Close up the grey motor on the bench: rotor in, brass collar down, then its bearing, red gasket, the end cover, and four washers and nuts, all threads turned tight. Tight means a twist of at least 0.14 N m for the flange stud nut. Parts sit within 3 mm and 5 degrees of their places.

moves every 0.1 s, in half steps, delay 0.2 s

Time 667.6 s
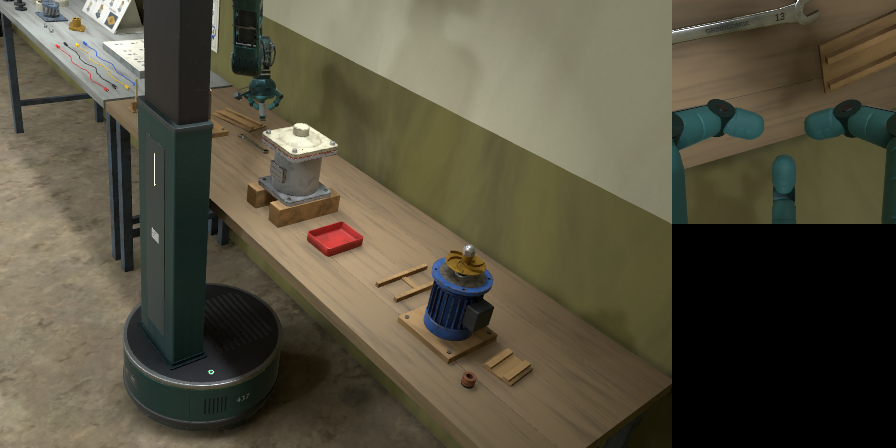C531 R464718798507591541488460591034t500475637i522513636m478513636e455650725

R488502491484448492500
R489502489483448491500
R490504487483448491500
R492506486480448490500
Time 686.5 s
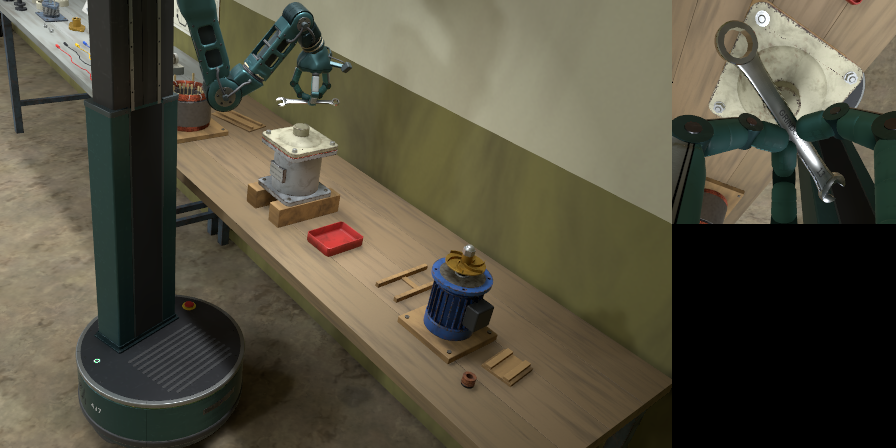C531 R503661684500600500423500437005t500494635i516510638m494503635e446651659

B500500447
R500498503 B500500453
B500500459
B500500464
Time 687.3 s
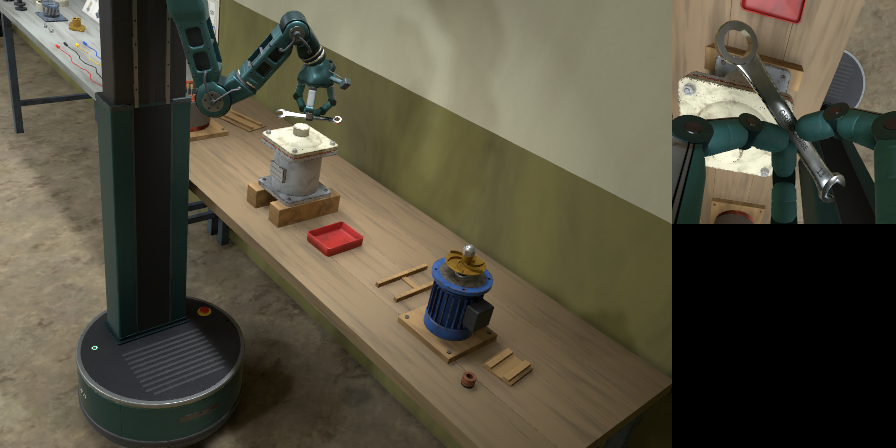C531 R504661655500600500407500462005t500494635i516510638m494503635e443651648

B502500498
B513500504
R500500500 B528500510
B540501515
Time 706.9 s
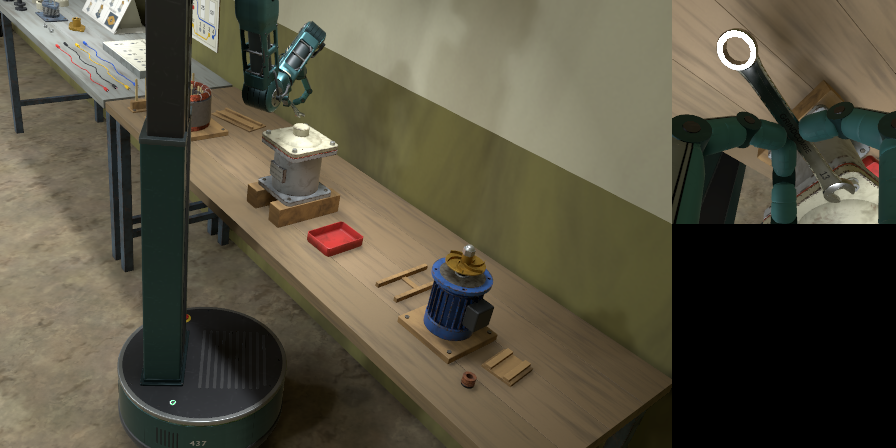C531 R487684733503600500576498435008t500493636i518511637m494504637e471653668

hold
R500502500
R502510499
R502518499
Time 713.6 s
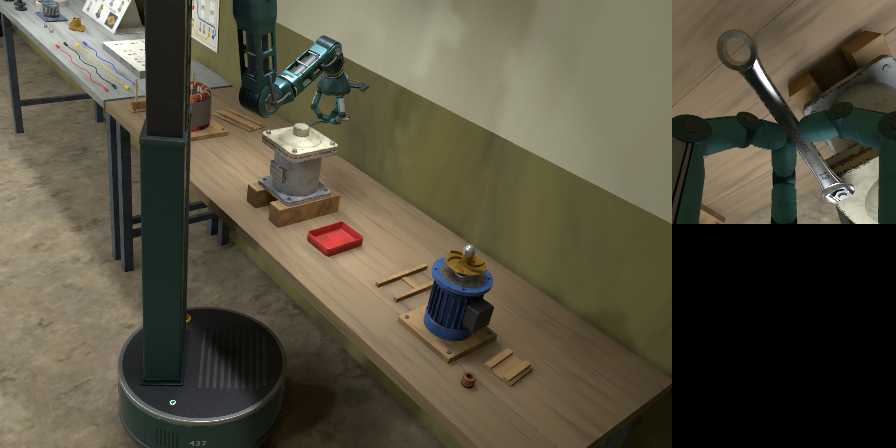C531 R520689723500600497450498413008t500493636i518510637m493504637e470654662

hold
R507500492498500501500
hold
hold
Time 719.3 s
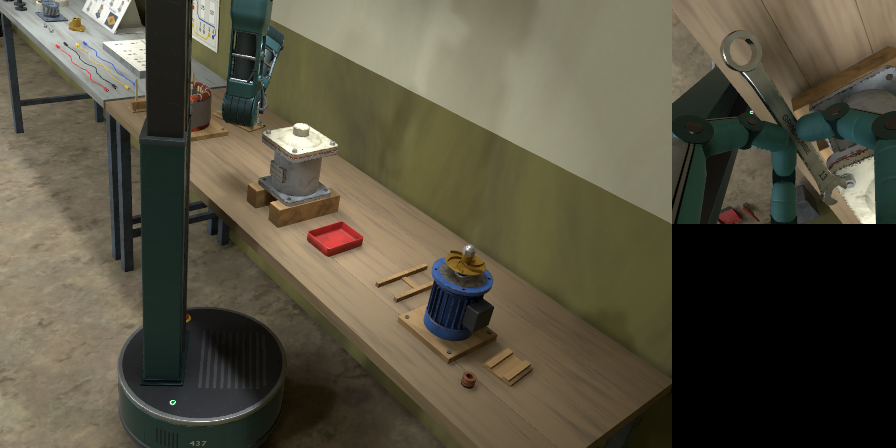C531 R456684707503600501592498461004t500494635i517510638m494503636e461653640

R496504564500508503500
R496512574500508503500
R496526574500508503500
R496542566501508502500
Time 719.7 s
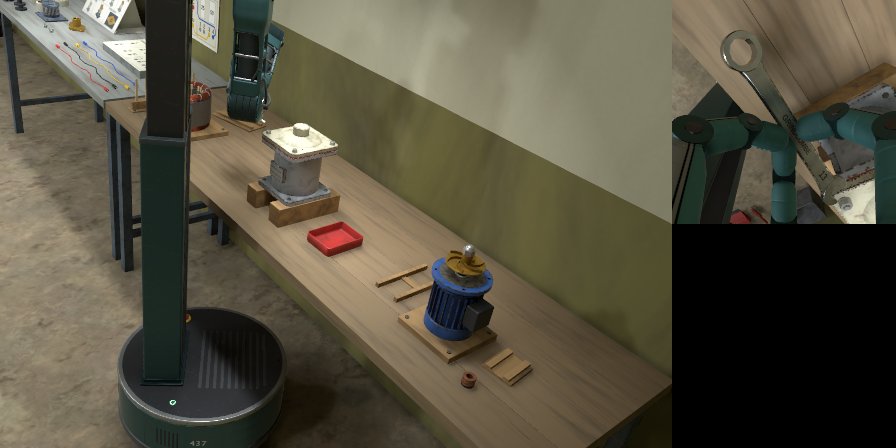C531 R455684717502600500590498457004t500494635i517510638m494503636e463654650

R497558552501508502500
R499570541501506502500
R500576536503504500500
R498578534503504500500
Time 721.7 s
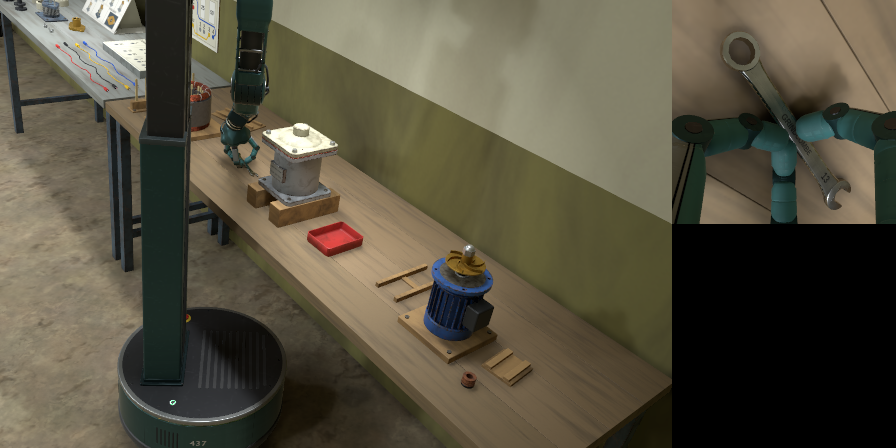C531 R454745746524596512582487445004t500494635i517510638m494503636e461652673

Rt500519483i474485473m525486472
Rt500511489i480488480m517490482
Rt500495498i493496492m499500495
Rt500482501i504502498m485508501
Rt500481503i506503499m483510502
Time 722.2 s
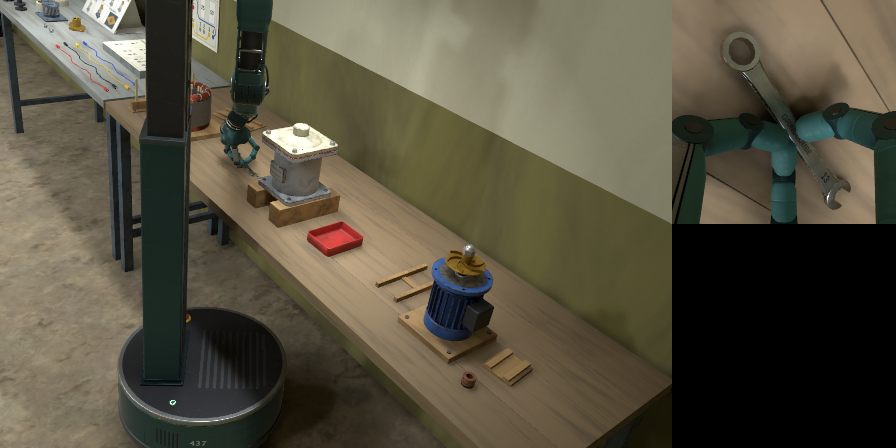C531 R454745745524596512582487445004t500494635i516510638m494503636e461652673

R500500500t500484504i507504500m483510503
Rt500494501i504502500
Ri501501500m497501500
hold
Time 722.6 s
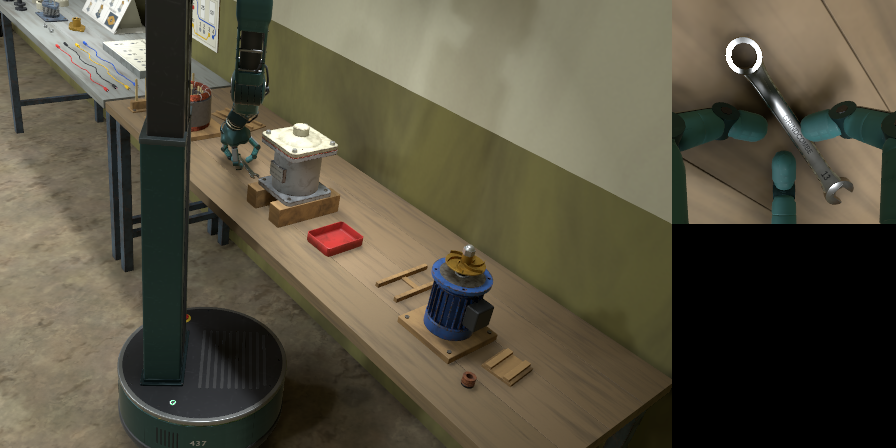C531 R454745745523596512582487445031t500476636i521512636m480512636e461652673

hold
Rm501499501
hold
Rm501499501
hold
R500500500
R500494500
R500486500
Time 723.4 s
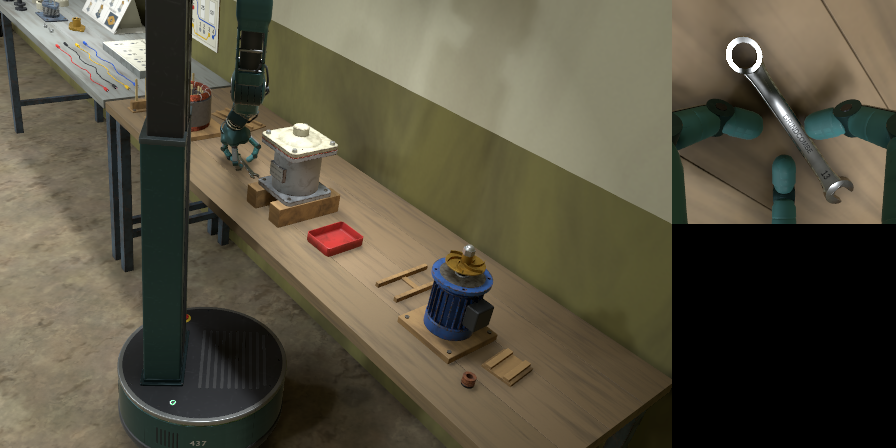C531 R454745745523597512582487445035t500474637i522513636m478513637e461652673

R501480502498500504500
R501476502495502509500m500500499
R504474502492502516500
R505472504490502520500
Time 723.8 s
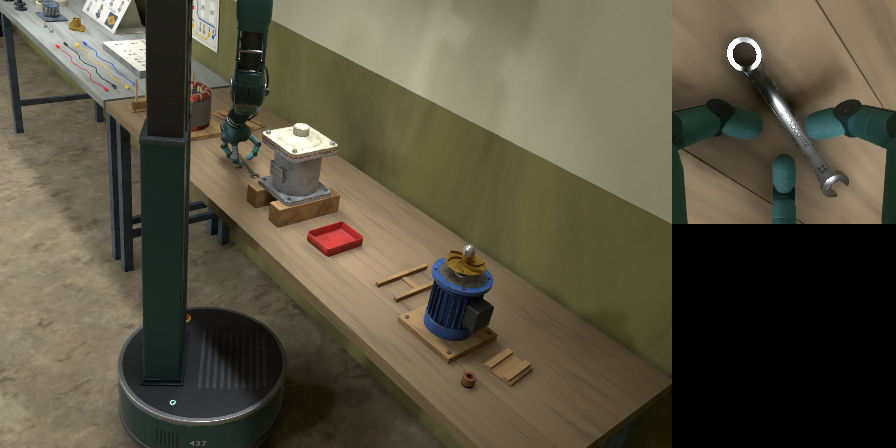C531 R454742745522597511583488445035t500474637i522513636m478513637e461652671

R504472505489500521500
R502474503490500520500
R504480502492502516500
R503488500495502509500
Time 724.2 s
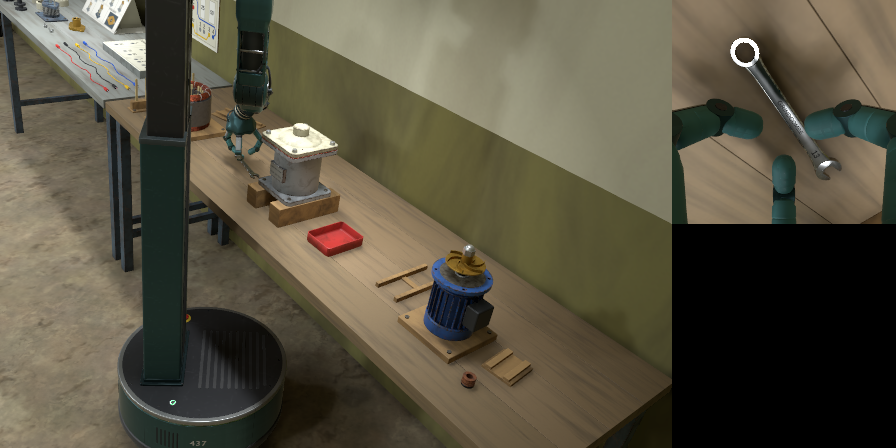C531 R454737746509600504583495445035t500474637i522513636m478513636e463652673

hold
hold
hold
R500508500498500501500
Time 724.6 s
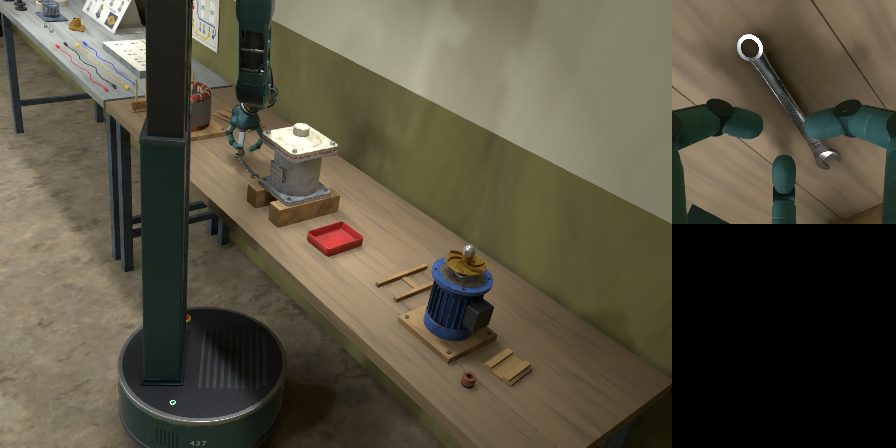C531 R454734746501600500583500444035t500474637i522513636m478513636e464652674

R502518499498500504500
R505532496498498507500
R507544492498498507500
R505542494496500505500
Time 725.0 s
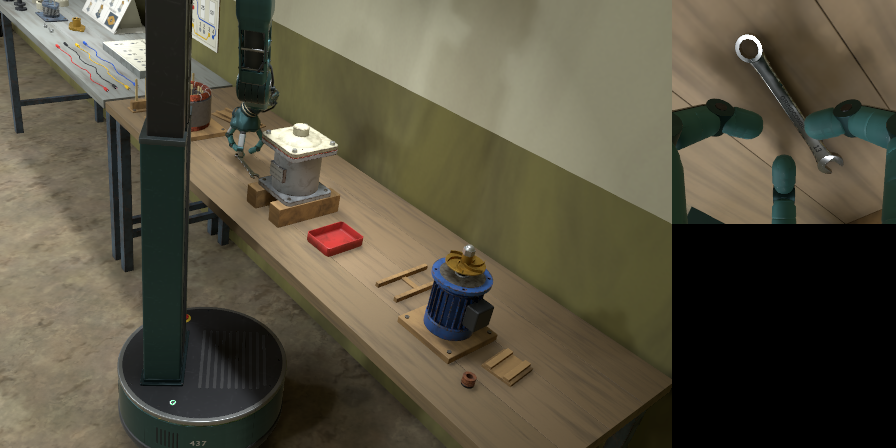C531 R454736746499600499583501444035t500474637i522513636m478513636e465651676

R504534495498500504500
R502524499
R500516500
R499508498
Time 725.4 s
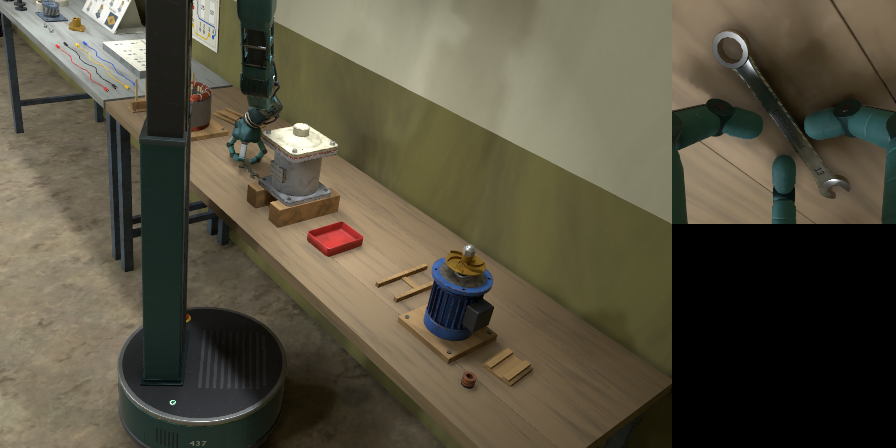C531 R455745744495600497583503445035t500474637i522513636m478513636e466649682

hold
hold
Rt500505500i497498501m504498500
hold
Rt500505500i497498501m504498500
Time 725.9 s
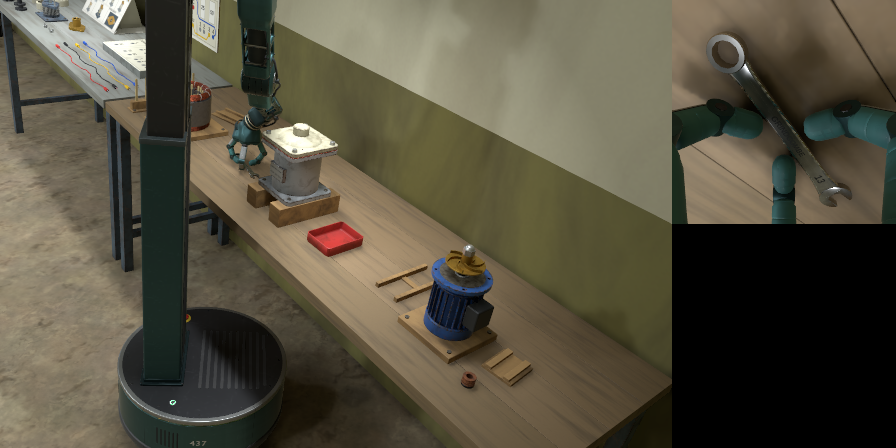C531 R455746744495600498583503445034t500474637i522512635m478513636e467649684

Rt500504500i497498501m504498500
Rt500503500i497498501m504498500
Rt500503500i497498501m504498500
Rt500504500i497498501m504498500
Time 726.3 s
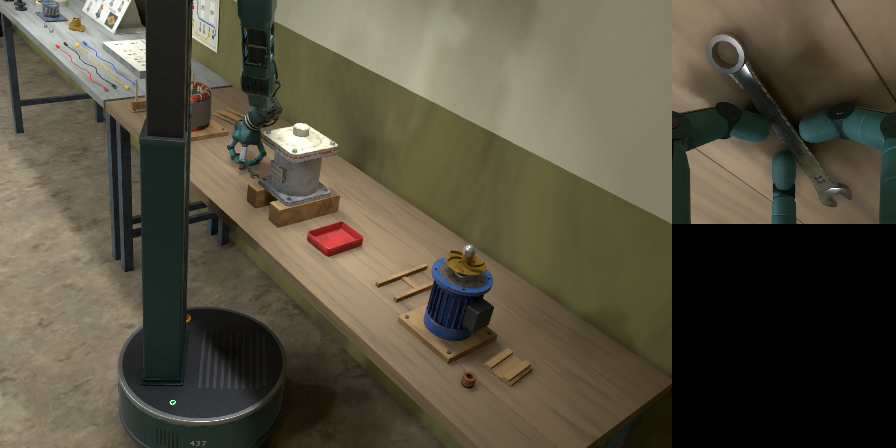C531 R455746744495600498583503445025t500480637i518511635m482510636e467649684

Rt500504500i499500501m504498500
Rt500504500i501501501m504498500
Rt500504500m504497500
Rt500505500m505497500
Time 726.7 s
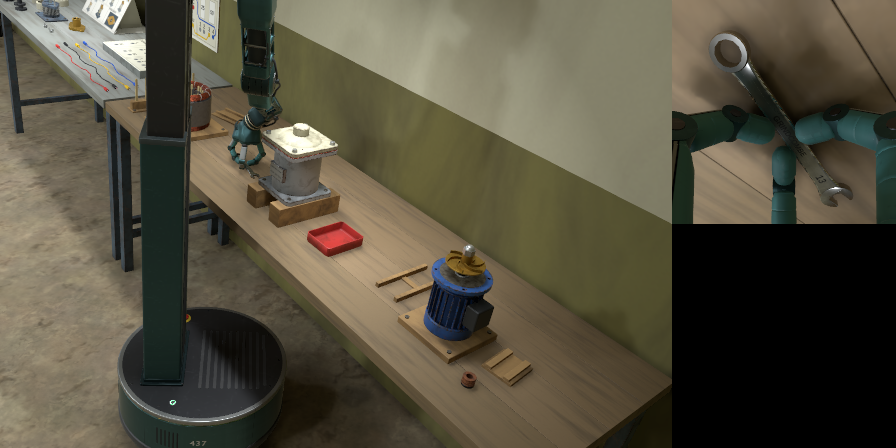C531 R455746744495600498583503445017t500484637i516509636m486508637e467649684

Rt500505500m505497500
R502504499t500505500m505497500
Rt500505499m505497499
Rt500505499m505497499
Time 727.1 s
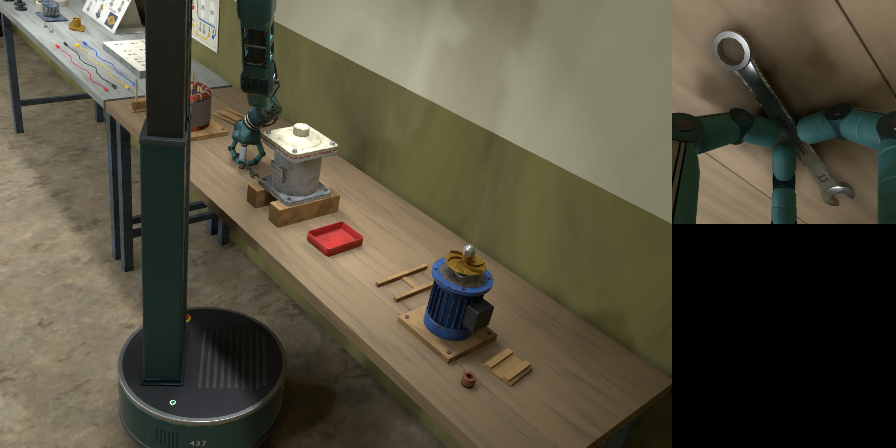C531 R455746744495600498583503445012t500488637i517510636m490506637e466649684

Rt500501499m502499499
Rt500503497i495497498m505497496
hold
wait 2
R502498499
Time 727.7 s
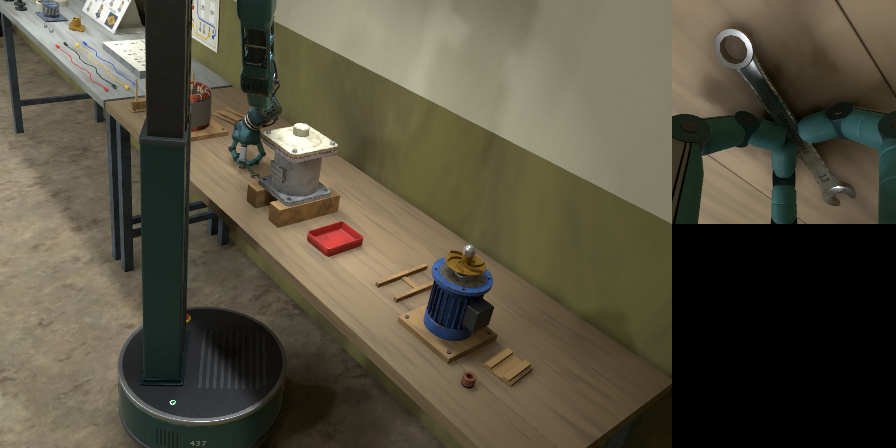C531 R455746744495600498583503445009t500492636i518510636m493504637e467649684

R502492499
R500484500
R500476500500500497500
R499466498502500496500
R499460498504500495500
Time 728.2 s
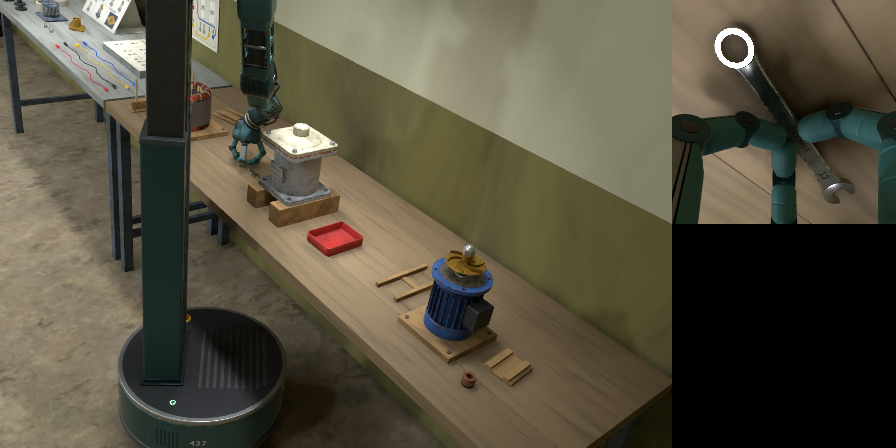C531 R455745744495600498583503445008t500492636i518510637m493504636e466649682

R499464498502500493500
R500474500
R500488500502500499500
hold
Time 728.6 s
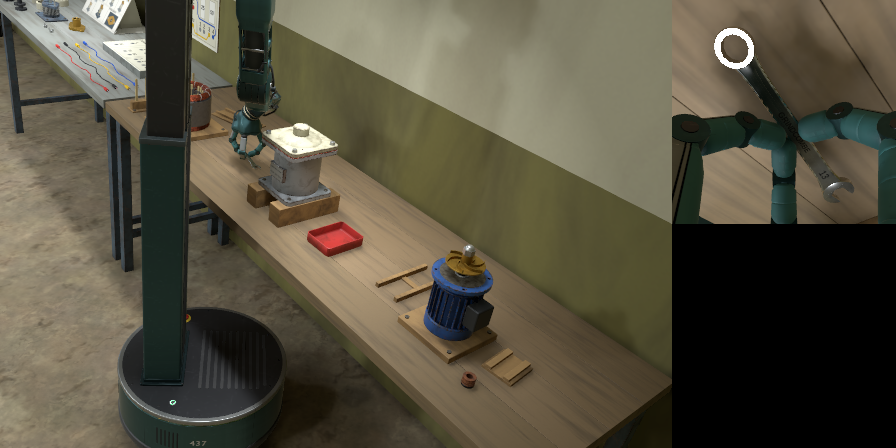C531 R455737744499600500584501445008t500492636i518510637m493504636e465652675

hold
hold
R499488498499500498500
R499474496499498498500
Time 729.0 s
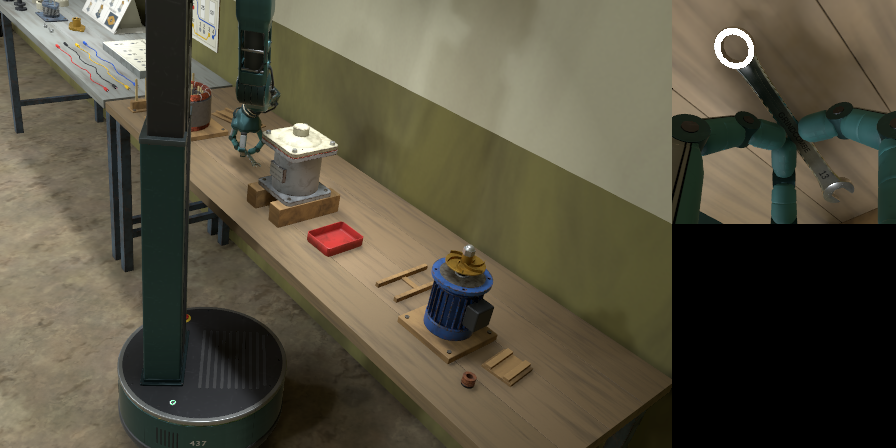C531 R455735744500600500584500445008t500492636i518510637m493504636e465652674

R499454488497496500500
R497436480497494500500
R496424468496490498500
R493418455493486498500
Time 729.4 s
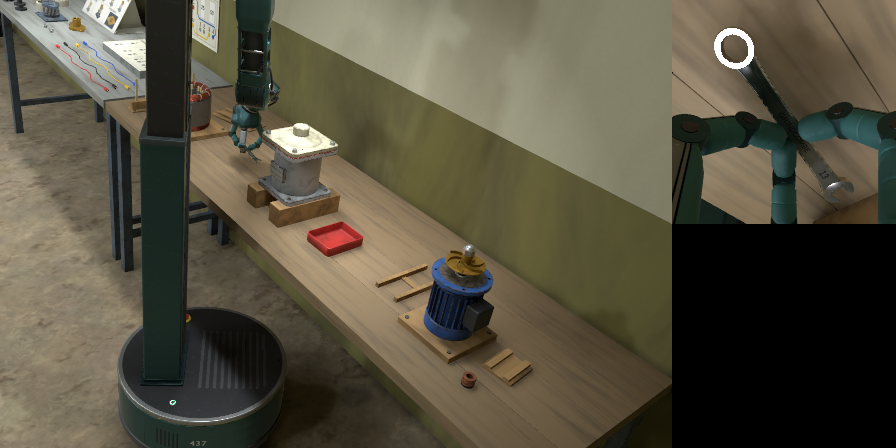C531 R455730743500600499584499446008t500492636i518510637m493504636e464653671

R494416446494484499500
R495418444496484501500
R497420444498486501500
R500420444501490502500
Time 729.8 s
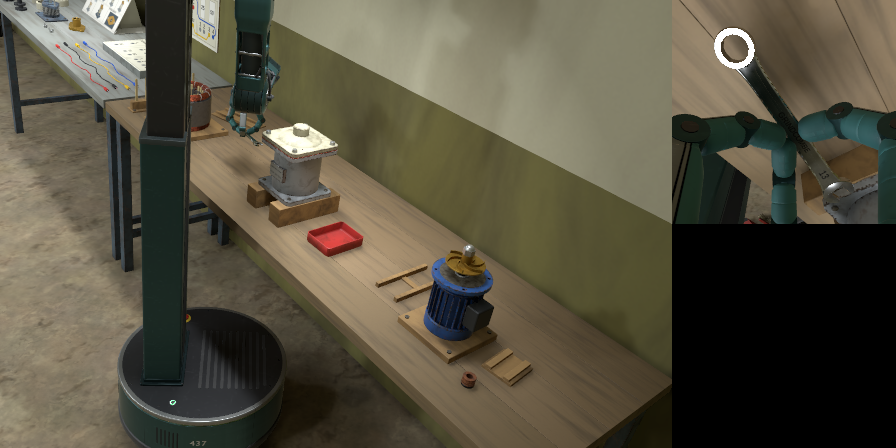C531 R454712734501600497589497454008t500492636i518510637m493504636e464654662

R502422440503496500500
R507428437504500499500
R508442435503500498500
R507456437502500496500
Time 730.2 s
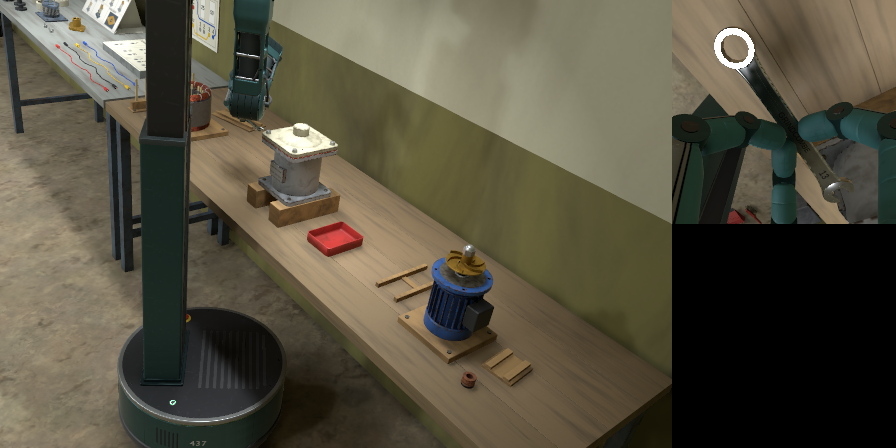C531 R454695722501600498592498461008t500492636i518510637m493504636e463654652

R505472454
R504484472500500497500
R501494489
hold
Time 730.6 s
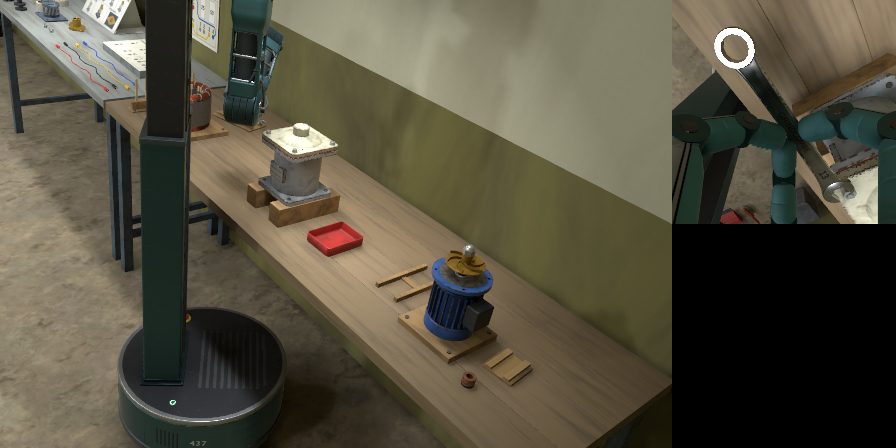C531 R455685710503600501592498461008t500492636i518510637m493504636e461654642

R500500500
hold
R500500500
R500508500
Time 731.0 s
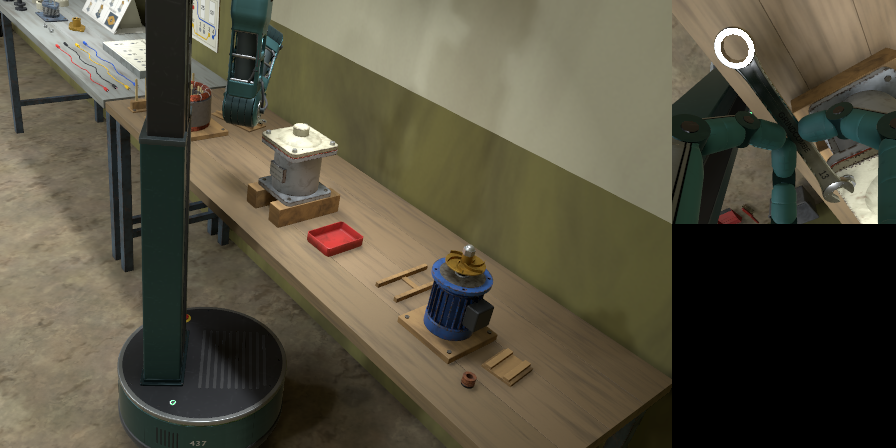C531 R456684707504600501592497461008t500492636i518510637m493504636e461653640

R502518499498500501500
R502522499
R500520500
R500512500
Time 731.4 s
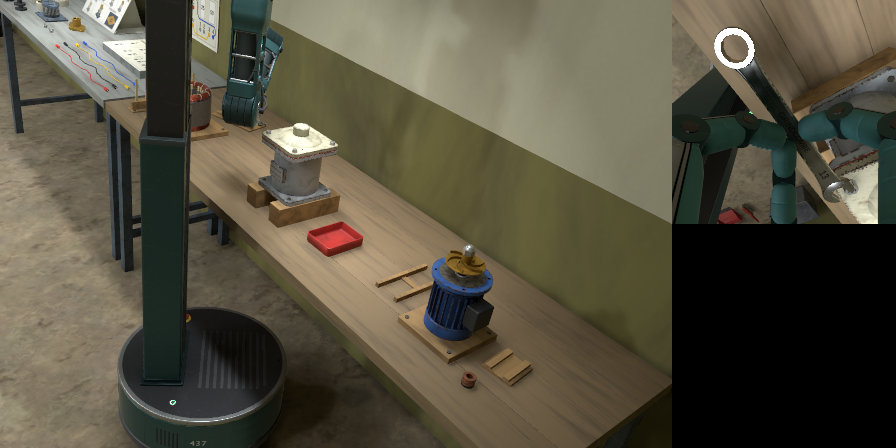C531 R456686707503600500592497461008t500492636i518510637m493504636e461653640

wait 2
R500500500
R502500499
R503500498502500499500
R503498498503498498500
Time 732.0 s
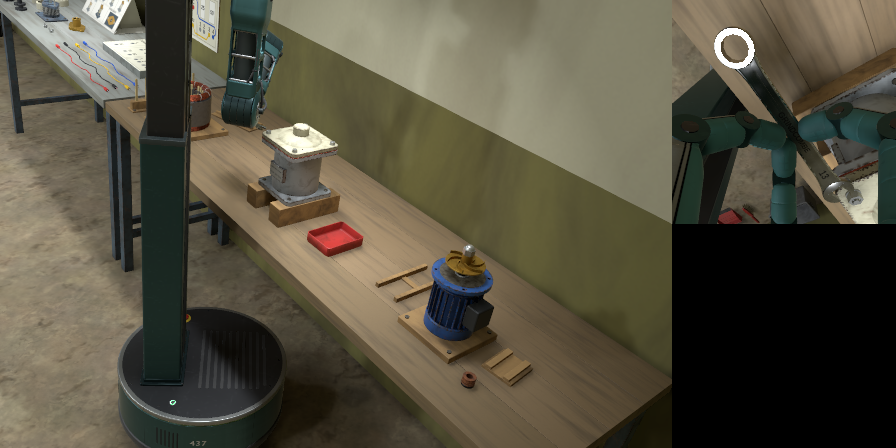C531 R456689707503600501592497461008t500492636i518510637m493504636e461653639

R505498496505498496500
R506500495505500496500
R508500494503500498500
R508500494
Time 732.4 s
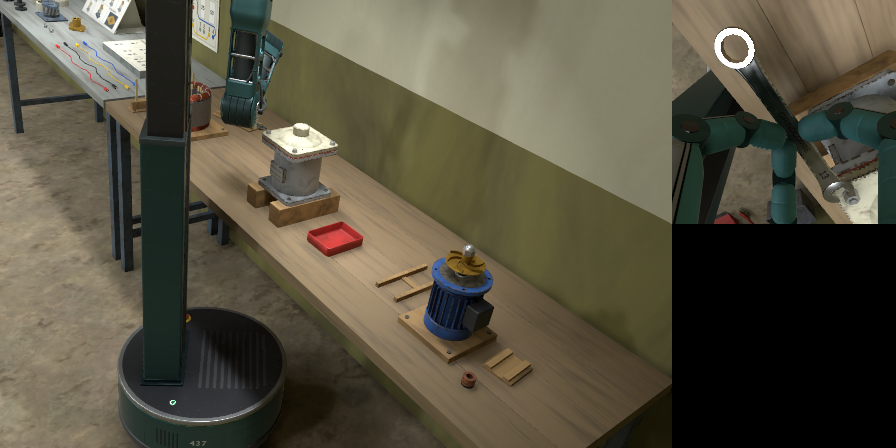C531 R457688707505600503592497462008t500492636i518510637m493504636e460653637

R506500495
R505500496
R505500496
R505500494
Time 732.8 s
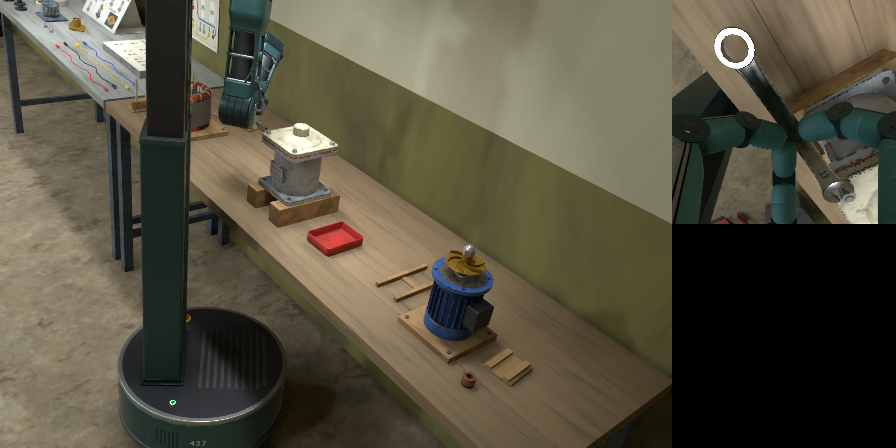C531 R458689706506600504592496461008t500492636i518510637m493504636e460652635

hold
R502500496500500500500
hold
hold
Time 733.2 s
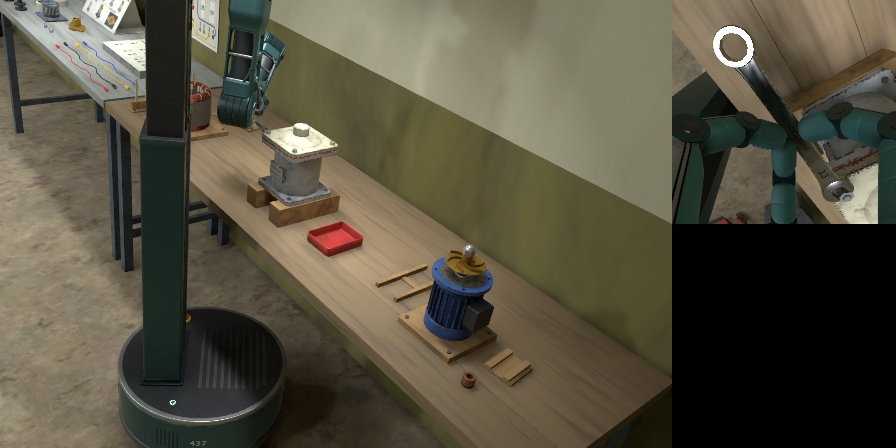C531 R459689705506600505592496462008t500492636i518510637m493504636e459652635

R499500498
R496500501498500501500
R492498506497500502500i495497497
R489498509497500502500
R489500509497500502500
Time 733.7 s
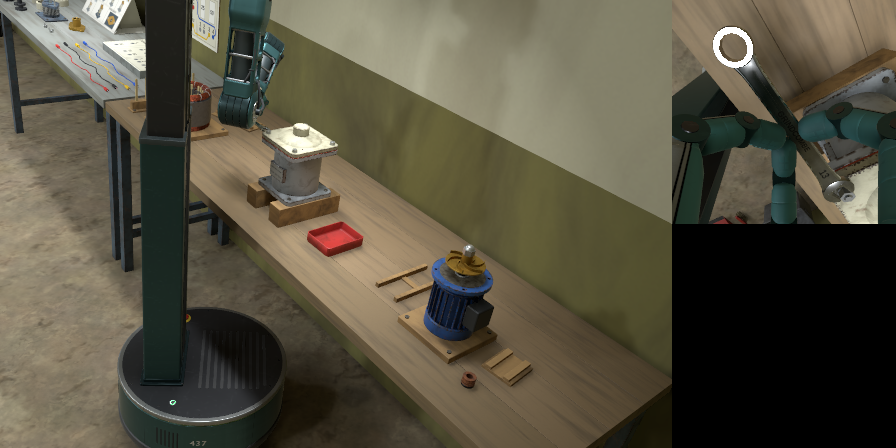C531 R458689705506600504592496462008t500492636i518510637m493504636e459652635

R492500509497500502500
hold
R498500501
hold
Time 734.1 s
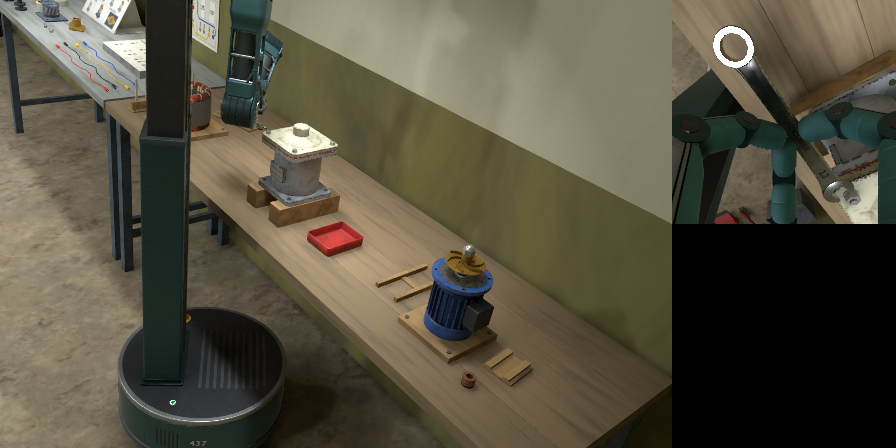C531 R456689707504600502592497462008t500492636i518510637m493504636e461653638

hold
R500500500502502499500
R503500500502504499500
R504498502502504499500
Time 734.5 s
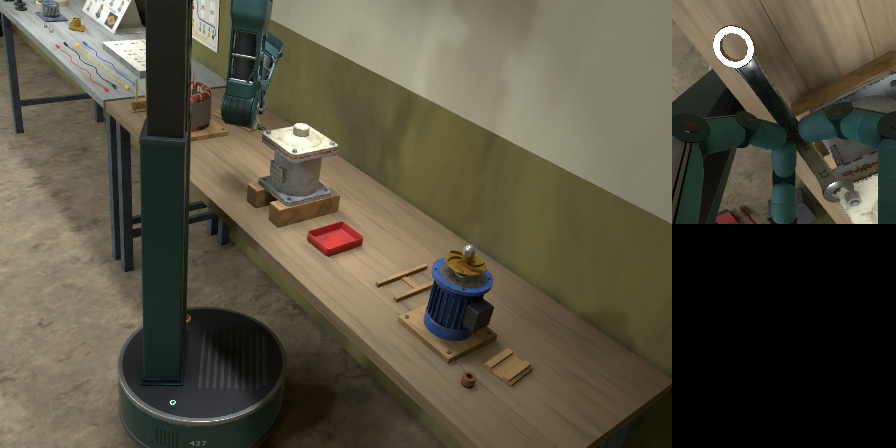C531 R456689707504600501592497462008t500492636i518510637m493504636e461653638

R505498504503506498500
R505500504503506498500
R504500502503506498500
R504498502503506498500
